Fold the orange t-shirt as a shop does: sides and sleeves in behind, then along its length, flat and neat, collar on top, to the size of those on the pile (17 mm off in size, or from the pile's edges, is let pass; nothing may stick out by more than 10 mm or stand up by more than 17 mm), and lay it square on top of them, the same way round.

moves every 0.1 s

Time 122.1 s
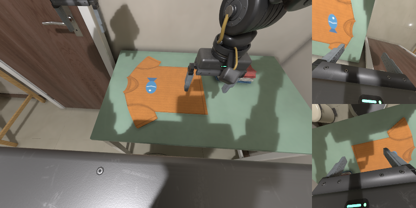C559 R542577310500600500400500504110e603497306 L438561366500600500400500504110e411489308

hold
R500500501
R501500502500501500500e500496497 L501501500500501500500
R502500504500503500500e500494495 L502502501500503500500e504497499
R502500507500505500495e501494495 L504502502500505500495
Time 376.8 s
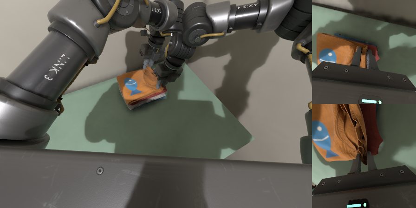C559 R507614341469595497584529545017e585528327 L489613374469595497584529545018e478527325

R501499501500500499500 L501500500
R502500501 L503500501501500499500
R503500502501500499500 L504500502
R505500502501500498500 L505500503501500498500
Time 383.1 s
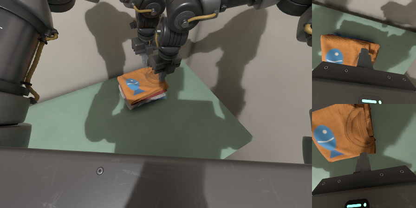C559 R508604343489599507588507547000e573514323 L487604372488599507588507547000e451515328

R502520501 L501520500e501510504
R502520501 L501520500e502509503
R502518501 L501518501
R501516500 L500516500
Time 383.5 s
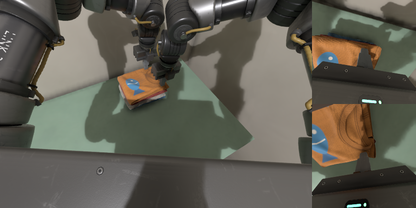C559 R509611344488599507588507547000e573519326 L488612373488599507588507547000e452519330

R501513500 L500513500
R500511500 L500510500
R500507500 L500507500
R500505500 L500505500
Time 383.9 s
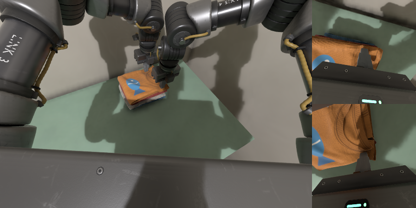C559 R509615344488599507588507547000e573523327 L488616373488599507588507547000e452522331

L500503500
hold
R500502500500500500500
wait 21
L501502500
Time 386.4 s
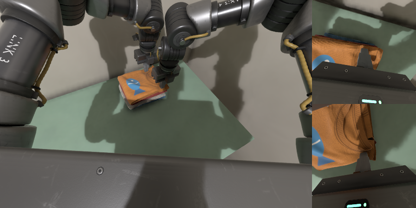C559 R509615344488599508588507547000e573523327 L488616373488599508588507547000e452522331

R501501500 L502501501
L503501502
R501501501 L503501502
R502501501e500497499 L504501502
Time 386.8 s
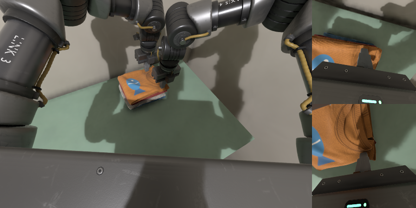C559 R509615344488599508588507547000e573523327 L489616373488599507588507547000e454523331

R502501501 L504501502
R502501501 L505501502
R503501501 L505501502
R503501502 L504502503
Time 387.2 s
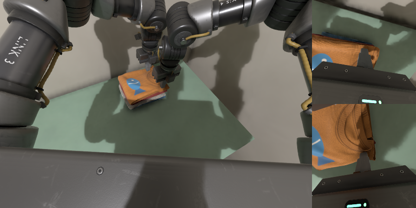C559 R510615344488599507588507547000e573522326 L490616374488599507588507547000e456523331

R503501502
L502501501
hold
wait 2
L501501501
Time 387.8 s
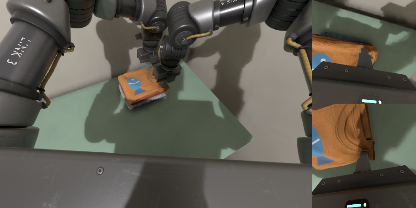C559 R510615344488599507588507547000e574522326 L491616374488599507588507547000e457524331

R502502501 L502501501
L503501501
R503502501 L504502502
L504502502500500499500
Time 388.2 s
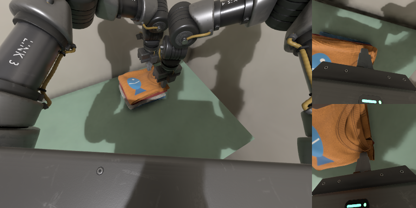C559 R511615345488599507588507547000e574522327 L492616375488599507588507547000e458524331

R503502502 L505502503
R503502502501500499500 L505502503
R504502502 L506502503
R504502502 L506502503501500499500
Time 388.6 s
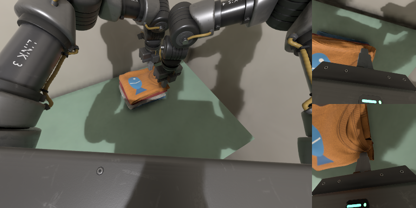C559 R512615345488599508588506547000e574522327 L494616376489599507588506547000e460525331

R504502502500500499500 L505502503
R503502502 L504502502
R503502502 L504503502
L504503502
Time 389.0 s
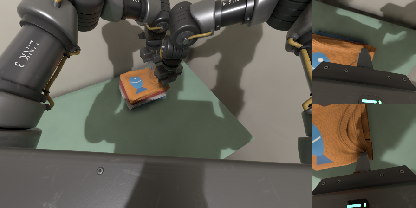C559 R512615345489599508588506547000e575522327 L495616377489599508588506547000e461525331

hold
R502503501500500499500
hold
R502502501
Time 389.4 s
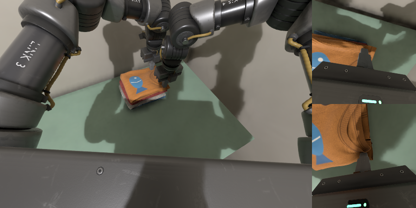C559 R512615345489599508588506547000e575522327 L496616377489599508588506547000e461526331

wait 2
R502501501 L501501501
R502499501 L501499501
R502496501 L502495501
R501492500 L501492500
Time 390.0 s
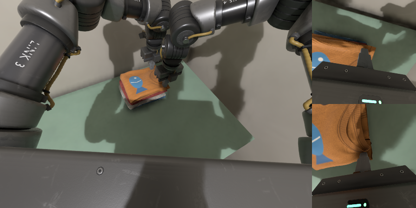C559 R513615345489599508588506547000e575521326 L496616377489599508588506547000e461525330

R501489499 L501489500
R501488499 L501488501
R504487501500500499500 L505487503501500499500
R508486503 L509488505
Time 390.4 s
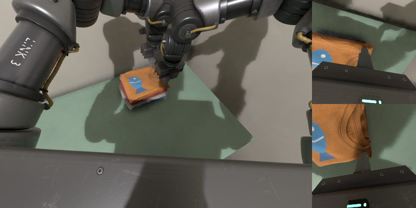C559 R513611345490599508588505547000e575518325 L496611377490599508588505547000e462522329

R511489504501500499500 L512492507500500499500
R512494504501500499500 L513496507500500499500
R511500505 L512500506501500499500
R509504505500501499500 L510504506501500499500
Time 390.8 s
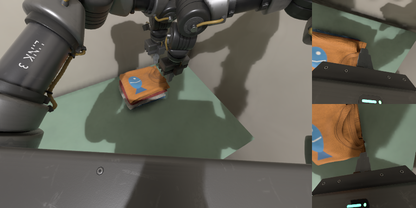C559 R518607347491599509588503547000e578516324 L502608380491599509588503547000e467523328

R508507504 L508507506
R507508503501500499500 L508507505500500499500
R505507502 L506505503
R503505501 L504504501
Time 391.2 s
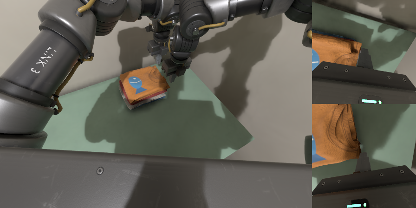C559 R521610349492599510588502547000e580517324 L505611382492599509588502547000e471527327

hold
R500501500 L500501500
hold
L500500500
hold
R500501500 L500500500
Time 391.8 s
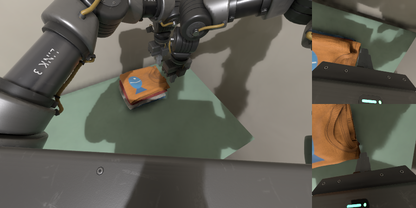C559 R521611349492599510588502547000e580518324 L505612382493599509588502547000e472528327

R500502500 L500501500
R500503500500500499500 L500503500
R500505499 L500506500501500499500
R500507499 L500507500
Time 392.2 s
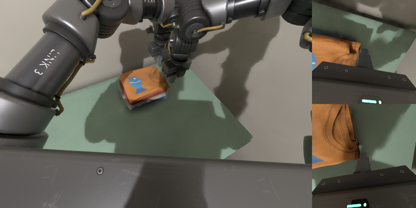C559 R521612349493599510588501547000e579519325 L505613382493599510588502547000e471528328

R500509499 L499508500
R500510500501500499500 L500508500e495509503
R500510500 L500509500500500499500
R499509499 L499508499
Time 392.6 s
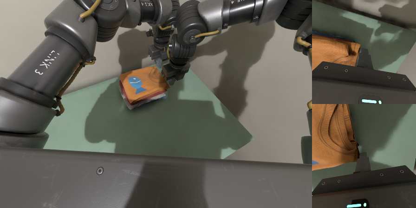C559 R521616349494599511588500547000e578521326 L505617382494599510588500547000e470531329

R498508499 L497507498
R498505498 L496504498
R498502498 L496501498
R497500498 L496500498
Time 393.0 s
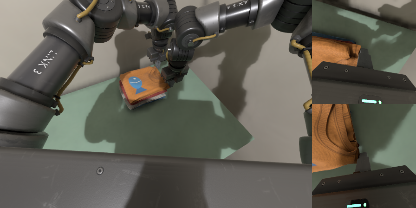C559 R520619348494599511588500547000e578523326 L504619382494599510588500547000e467532330

R497500498 L496500498
R497500498 L495500497
R497500499 L496500497
R497500499 L496500497
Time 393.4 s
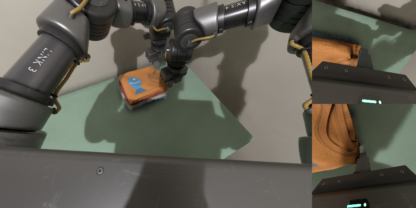C559 R519619348494599511588500547000e577523326 L502619381494599510588500547000e465531331

R498500499 L496500498
R499500499 L496500498
R499500499
hold
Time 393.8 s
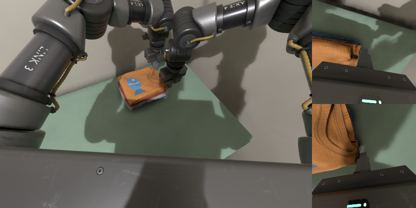C559 R519619347494599511588500547000e576523326 L501619380494599510588500547000e463530331

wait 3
R500499500
L500499500
R500498500
L500498500
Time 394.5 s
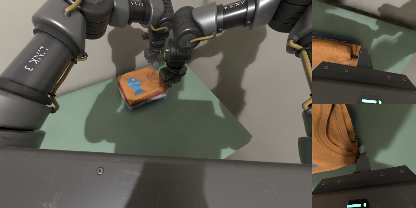C559 R519618347494599511588500547000e576523326 L501619380494599510588500547000e463530331

R500498500
L500498500
R499499499 L499499499
L498499499
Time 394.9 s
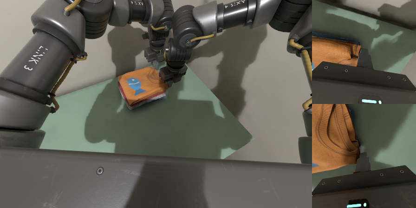C559 R518618347494599511588500547000e576523326 L501618380494599510588500547000e463530331

R498500499 L497500499
R498500499 L497500498
R498500499 L496500497
R498500499 L495499497
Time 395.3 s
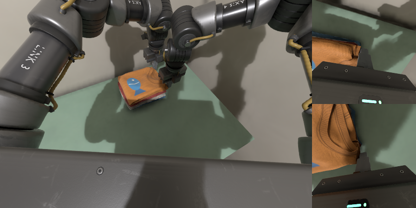C559 R518618347494599511588500547000e576523326 L499618379494599510588500547000e461529331

R497500498 L495500498
L496500498
R498499499 L497500498
L498500499
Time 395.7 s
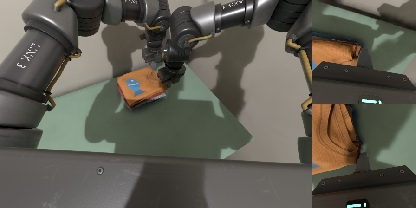C559 R517618346494599511588500547000e575523326 L498618378494599510588500547000e458529332

hold
hold
L500499500
R501498500 L501498500
R502496501 L503496501
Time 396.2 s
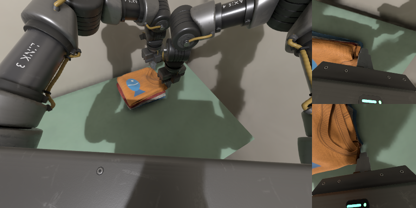C559 R517617346494599511588500547000e575522326 L498618378494599510588500547000e458529332

R502494501e501494498 L504494502
R503492501e501491497 L504492502
R502491501 L502491501
R501489500 L500488500
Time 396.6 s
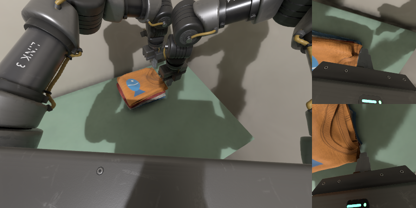C559 R518614347494599511588500547000e576519325 L499614379494599510588500547000e460527331

R500486499 L499485499
R498483499 L497484497
R496483498 L495484496
R495487496 L492489495
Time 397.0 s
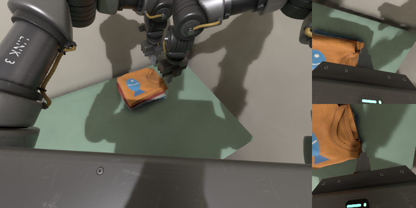C559 R517607346494599511588500547000e576515324 L498608378494599510588500547000e458523330

R493492496 L490495494
R489497494 L487499492
R486500492 L484501491
R484502491 L483502489
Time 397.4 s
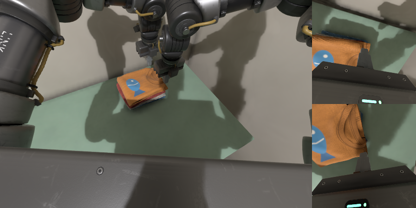C559 R512606343494599511588500547000e572514323 L492607375494599510588500547000e451520331

R484502491 L483502490
R487504493 L486502492
R491505495 L490504494
R494508497 L494507495
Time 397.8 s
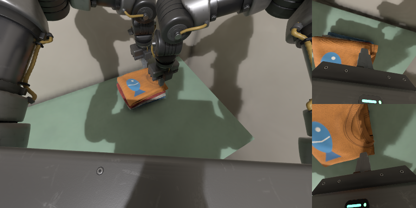C559 R508608341494599511588500547000e568515324 L487609371494599510588500547000e443520331

R496510497 L495510496
R497512498 L496512497e496503501
R497512498 L496513498
R498511499 L498511498
